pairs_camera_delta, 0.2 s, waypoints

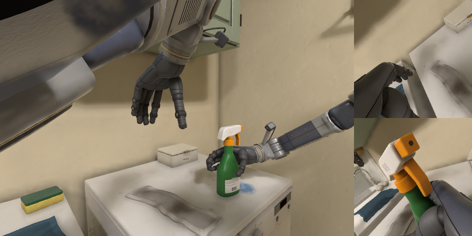R 146 152 571, -59 39 -71, -81 -22 55, 80, tips 15 0 124, 21 94 125, 4 94 126, -12 95 122, -28 94 107. L -28 7 405, 2 100 9, 65 6 -76, 96, tips 15 12 123, 21 -106 124, 4 -106 125, -13 -107 122, -28 -104 102. Camera 310, -2 -100 -10

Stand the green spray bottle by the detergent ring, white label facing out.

R: position x=+4 y=+3 z=+8 rotation rx=+0.0 ry=+3.4 rz=-1.5 grip=+1 thumb thumb_x=+0 thumb_y=+0 thumb_z=+0 index index_x=+0 index_y=+0 index_z=+0 middle middle_x=+0 middle_y=+0 middle_z=+0 ring ring_x=+0 ring_y=+0 ring_z=+0 little little_x=+0 little_y=+1 little_z=+0 | L: position x=+0 y=+0 z=+0 rotation rx=+0.1 ry=+0.0 rz=+0.0
